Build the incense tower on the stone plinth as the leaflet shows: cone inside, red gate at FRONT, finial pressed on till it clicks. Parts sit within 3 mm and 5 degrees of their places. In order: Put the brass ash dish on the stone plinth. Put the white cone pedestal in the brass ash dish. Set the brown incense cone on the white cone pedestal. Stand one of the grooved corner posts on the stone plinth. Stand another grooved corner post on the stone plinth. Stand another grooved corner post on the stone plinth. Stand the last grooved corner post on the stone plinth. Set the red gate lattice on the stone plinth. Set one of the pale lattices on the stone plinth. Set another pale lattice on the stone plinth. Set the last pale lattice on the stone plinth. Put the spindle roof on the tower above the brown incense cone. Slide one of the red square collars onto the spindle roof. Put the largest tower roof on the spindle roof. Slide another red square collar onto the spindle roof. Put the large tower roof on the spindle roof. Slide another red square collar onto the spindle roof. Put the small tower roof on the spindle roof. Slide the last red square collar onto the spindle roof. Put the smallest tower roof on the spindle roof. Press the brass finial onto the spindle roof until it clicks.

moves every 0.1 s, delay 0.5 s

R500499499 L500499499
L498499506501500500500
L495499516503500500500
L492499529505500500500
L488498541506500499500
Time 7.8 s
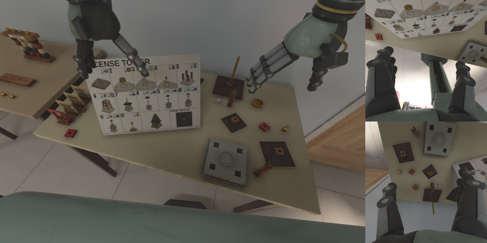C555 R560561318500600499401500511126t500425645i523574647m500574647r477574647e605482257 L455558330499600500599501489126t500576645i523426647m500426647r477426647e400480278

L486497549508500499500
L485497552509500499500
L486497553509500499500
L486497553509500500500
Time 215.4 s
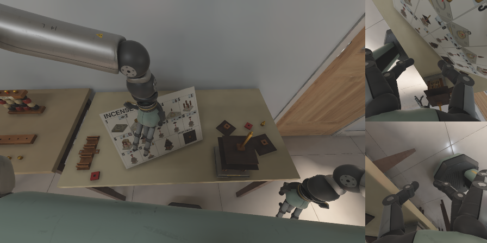C555 R607682269499600499462499407030t500475645i523601631m500523646r477600631e643556229 L469621325501600501539499592051t500535645i523398629m500466646r477398629e405521315

L442488525500462501500e482498479
L445492529500463501500e489500487
L447496533500463501500e494505496
L449502536500464501500e499507504
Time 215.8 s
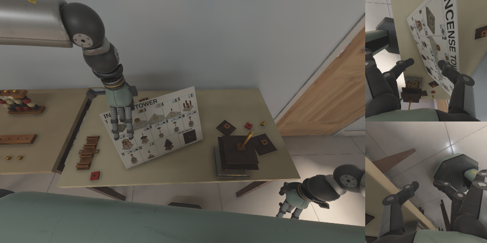C555 R607681269499600499462499407030t500475645i523601631m500523646r477600631e643556229 L447608334500600501493499600051t500535645i523398629m500466646r477398629e387514301

L451509537500464501500e504508510
L456521536501466501500
L462534531501469501500
L473547521501475501500
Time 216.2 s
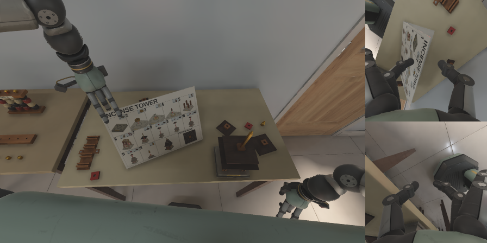C555 R607681269499600499462499407030t500475645i523601631m500523646r477600631e643556229 L422603346500600500440500580051t500535645i523398629m500466646r477398629e377515291

L484557513501482501500
L493562506501487500500e502537514
L498563503501490500500e502540512
L500564502501489500500e505539512
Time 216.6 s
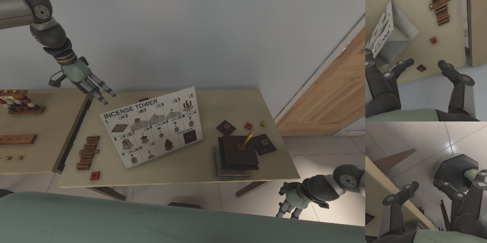C555 R607682269499600499462499407030t500475645i523601631m500523646r477600631e643556229 L402610361500600499407500538051t500535645i523398629m500466646r477398629e377519294

L501563503501486500500
L501561503501484500500
L501557503501485500500
L501544501501490500500
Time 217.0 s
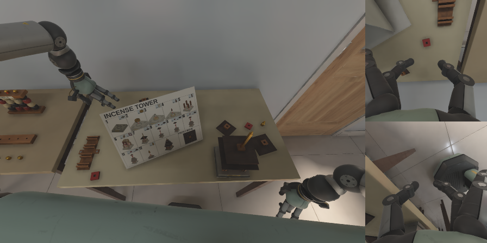C555 R607681269499600499462499407030t500475645i523601631m500523646r477600631e643556229 L395635367499600499401499512051t500535645i523398629m500466646r477398629e379532300

L501528500
L501513499
hold
hold
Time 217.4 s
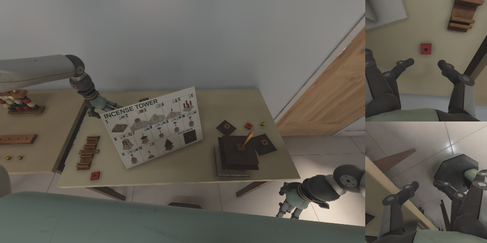C555 R607681269499600499462499407030t500475645i523601631m500523646r477600631e643556229 L395662368499600499401499490051t500535645i523398629m500466646r477398629e383548306

hold
hold
hold
hold
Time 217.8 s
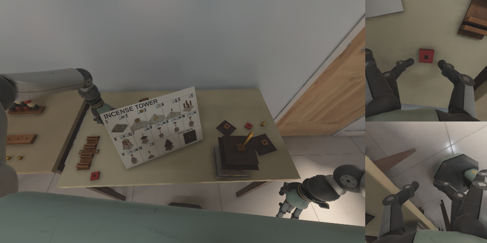C555 R607681268499600499462499407030t500475645i523601631m500523646r477600631e643556229 L395673368499600499401499484051t500535645i523398629m500466646r477398629e387557308

L500499499
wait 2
L500507499t500497500m500503500
L500514499t500493500m500506500
L500516498t500490500m500510500
L500512499t500488500m500511500
L499507499t500499500m500502500
Lt500498499i500504503m500503499r500503503
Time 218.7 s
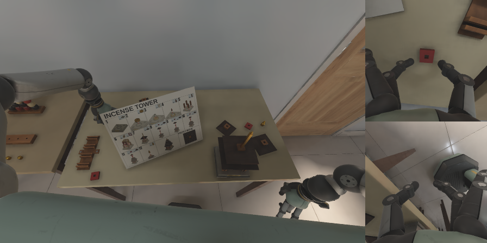C555 R607681269499600499462499407030t500475645i523601631m500523646r477600631e643556229 L395673369499600500401499484051t500535645i523398629m500466646r477398629e387557308

Lt500497499i500506505m500505499r500504503
Lr500505504
Li500504504m500504500r500506505
Li500504503
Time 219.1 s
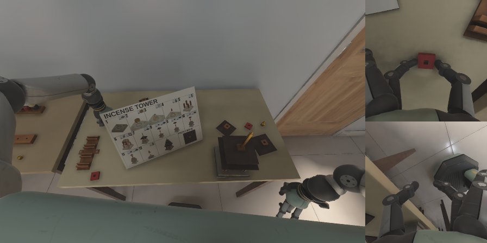C555 R607681269499600499462499407030t500475645i523601631m500523646r477600631e643556229 L395679368499600500401499484033t500526645i523398629m500475646r477398629e389561309

Li500504503r500504503
Li500501501r500503502
Li500501501
hold
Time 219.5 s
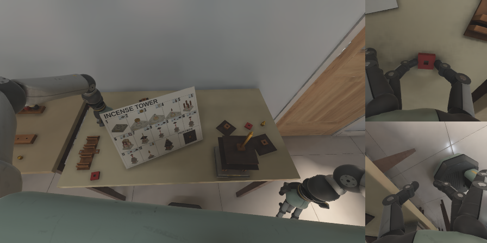C555 R607682269499600499462499407030t500475645i523601631m500523646r477600631e643556229 L395679369499600500401499484033t500526644i523403633m500476646r477402632e389561309

Li500499499
L500500498503500501500
L500498498508500501500i500499499
L500498498511500501500
L499498498514500501500i500502501e478494482
L499498497516501502500
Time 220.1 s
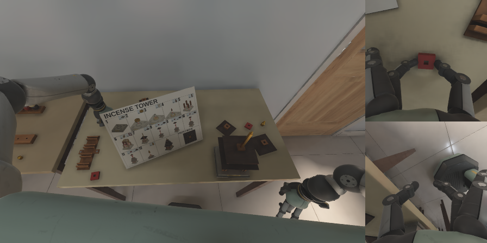C555 R607682269499600499462499407030t500475645i523601631m500523646r477600631e643556229 L395679369499600500401499484033t500526645i523406636m500476646r477407636e389561309

L500498496518501502500
L501500496518500502500
L500500497518500501500
L500501498518501501500
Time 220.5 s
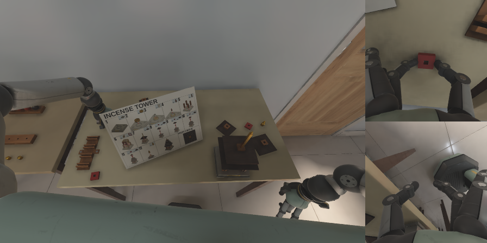C555 R607682269499600499462499407030t500475645i523601631m500523646r477600631e643556229 L395679368498600509401499484033t500526645i523405635m500475647r477407636e383560305

L500501497516501502500
L500500497515501502500e491511483
L500500498513501501500
L499500498510500501500
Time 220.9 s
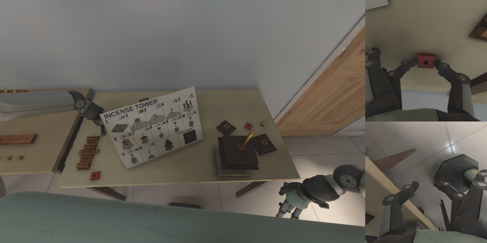C555 R607682269499600499462499407030t500475645i523601631m500523646r477600631e643556229 L396678368495594534401500485033t500526645i523407636m500475647r477407636e373559295

L500499498506500501500
L500497498
L500494499499500500500
L500490501495499500500
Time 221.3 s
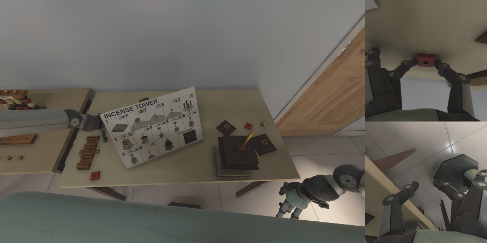C555 R607682269499600499462499407030t500475645i523601631m500523646r477600631e643556229 L396679368494583556401502486033t500526645i523407636m500475647r477407636e367562286

L500488501492499500500
L500491500
L500497499498499500500
hold
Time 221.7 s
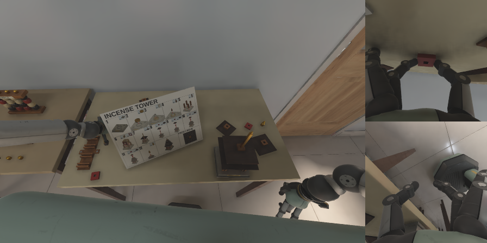C555 R607682269499600499462499407030t500475645i523601631m500523646r477600631e643557229 L396678367493577563401502486033t500526645i523407636m500475647r477407636e366564284

hold
L500485499
L501469499500501500500
L503454498500503500500
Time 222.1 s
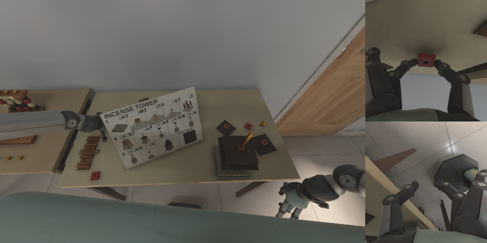C555 R607682269499600499462499407030t500475645i523601631m500523646r477600631e643557229 L395675368492582557401501485033t500526645i523407636m500475647r477407636e365561284

L505444497499506500500
L507438497499508500500
L508436497499508500500
L507436497499507500500
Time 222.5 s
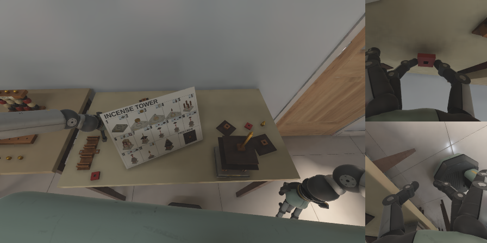C555 R607682269499600499462499407030t500475645i523601631m500523646r477600631e643557229 L396672368492582556401501485033t500526645i523407636m500475647r477407636e365560283

L508436497498507500500
L514436495498508500500
L522440493499508500500
L534450491499507500500e505485511
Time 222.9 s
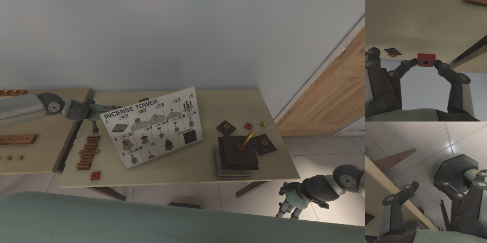C555 R607682269499600499462499407030t500475645i523601631m500523646r477600631e643557229 L398649367496582557400501493033t500526645i523407636m500475647r477407636e359553274

L546459489499506500500e509482522
L555471486499505501500e513482530
L559483484499505501500e517484535
L561487483499507500500e520484536
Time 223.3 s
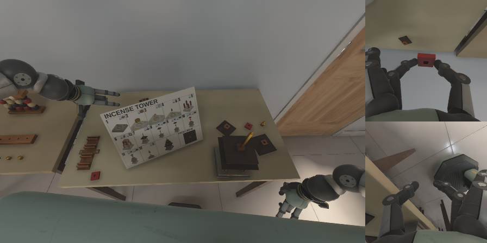C555 R607682269499600499462499407030t500475645i523601631m500523646r477600631e643557230 L403622366503583555400500505033t500526645i523407636m500475647r477407636e357547267

L561490482498510500500e523482536
L560491480498514500500
L559492478498517501500
L558494477497520501500
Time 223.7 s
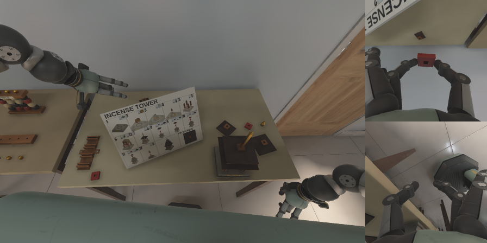C555 R607682269499600499462499407030t500475645i523601631m500523646r477600631e643557230 L421604361508584554401500514033t500526645i523407636m500475647r477407636e360541275

L558495477497522501500
L557495477498521501500e530487527
L559494476498520500500e535485527
L558493476498519501500e539486527
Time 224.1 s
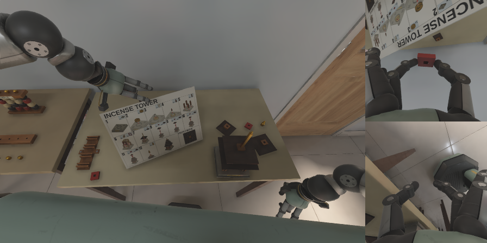C555 R607682269499600499462499407030t500475645i523601631m500523646r477600631e643556229 L448599353515585551404500529033t500526645i523407636m500475647r477407636e369533290

L558492476498518501500e544486526
L558492477499515501500
L558491477499514500500
L558491476499514500500
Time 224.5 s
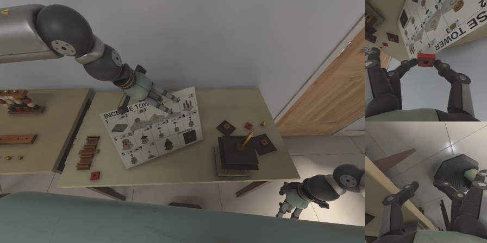C555 R607682269499600499462499407030t500475645i523601631m500523646r477600631e643556229 L474597343528587541418499557033t500526645i523407636m500475647r477407636e382527303

L557491476499514501500
L557493477499514501500e555490510
L558495478499516501500e555492506
L557503480499522502500e553501505
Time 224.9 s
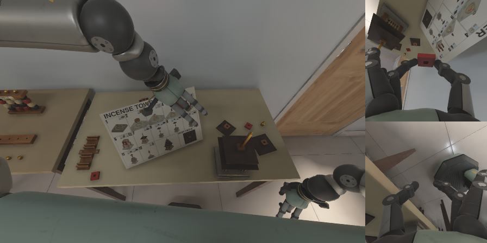C555 R607682269499600499462499407030t500475645i523601631m500523646r477600631e643556229 L500594333535588531435499576033t500526645i523407636m500475647r477407636e402521314

L556511483500527502500e552509504
L551519488500528502500e549513502
L542524491499526502500e544513499
L524524494500516501500e528514500
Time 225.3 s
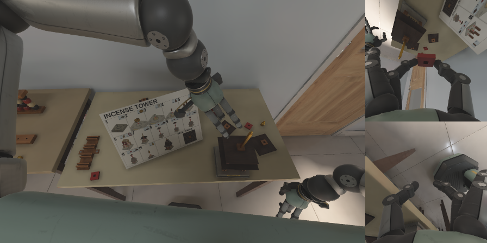C555 R607682269499600499462499407030t500475645i523601631m500523646r477600631e643556229 L526591322539590521453500588033t500526645i523407636m500475647r477407636e426516320

L506519497e511513502
L498511499e501507502
L496503499500500499500e500503501
hold
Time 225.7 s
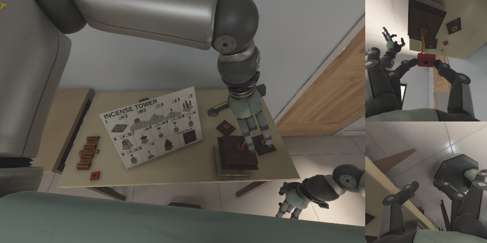C555 R606682269499600499462499407030t500475645i523601631m500523646r477600631e642557229 L550596315540592505488500599033t500526645i523407636m500475647r477407636e449519321

hold
L500502500
L499505500
L498506500
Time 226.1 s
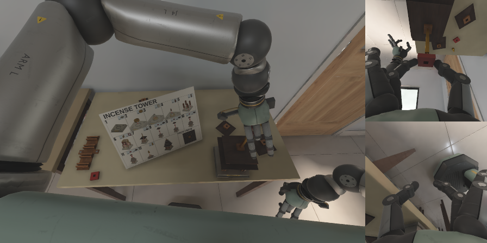C555 R606682269499600499462499407030t500475645i523601631m500523646r477600631e642556229 L557604313539592499503500600033t500526645i523407636m500475647r477407636e456523321

L498504499
L499503499
L499502499500500501500
L499502499
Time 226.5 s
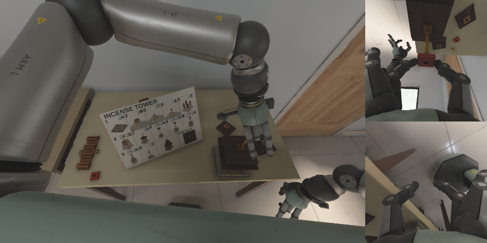C555 R606682269499600499462499407030t500475645i523601631m500523646r477600631e642556229 L557605313539592499503500600033t500526645i523407636m500475647r477407636e456523321

L499501499
L499501499
L498501499
hold
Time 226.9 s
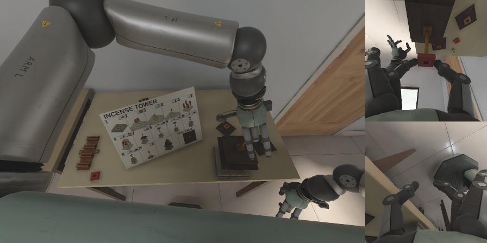C555 R606682269499600499462499407030t500475645i523601631m500523646r477600631e642556229 L557607313539592499503500600033t500526645i523407636m500475647r477407636e456525322

hold
hold
hold
hold
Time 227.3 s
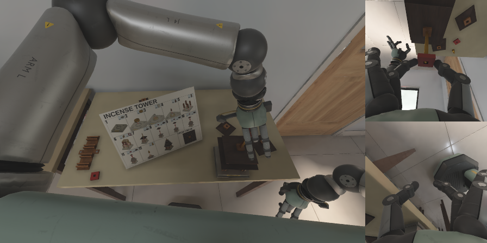C555 R606682269499600499462499407030t500475645i523601631m500523646r477600631e642556229 L557608313539592499503500600033t500526645i523407636m500475647r477407636e457525322

R499499499
L498499499
hold
hold
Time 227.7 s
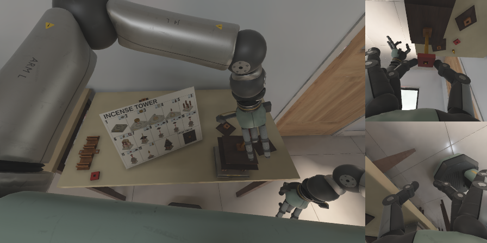C555 R606682269499600499462499407030t500475645i523601631m500523646r477600631e642556229 L557608313539592499503500600033t500526645i523407636m500475647r477407636e457525322

hold
L499508499
L499517499
L498522499500501499500
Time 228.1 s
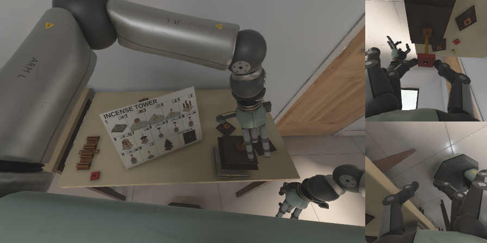C555 R606682269499600499462499407030t500475645i523601631m500523646r477600631e642556229 L557608313539592499503500600033t500526645i523407636m500475647r477407636e457525322

L498524499500501498500
L498526499500500497500
L498526499500500497500
L498525499500500497500
